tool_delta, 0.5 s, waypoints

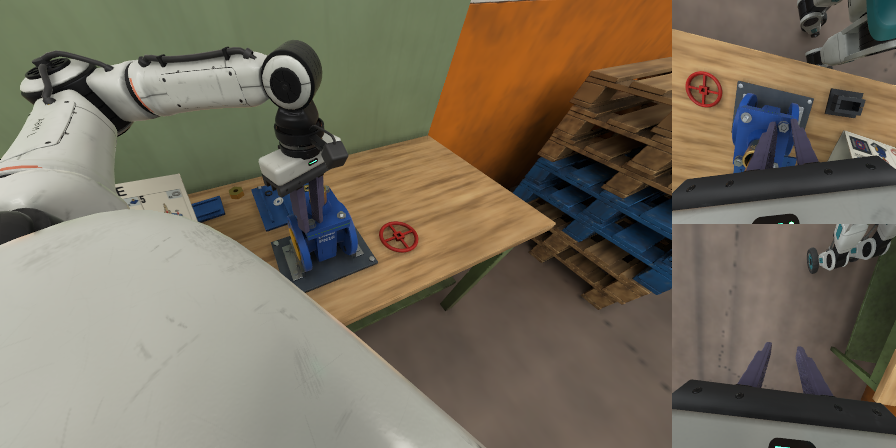R 650 204 -219, 0 100 0, -44 0 90, 45. L -52 344 311, -1 100 0, -70 0 -71, 26. Base. Head 40 49. Camera 1331, 0 75 66, 100 0 0

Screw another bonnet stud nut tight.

R500500500 L500500500500500498474
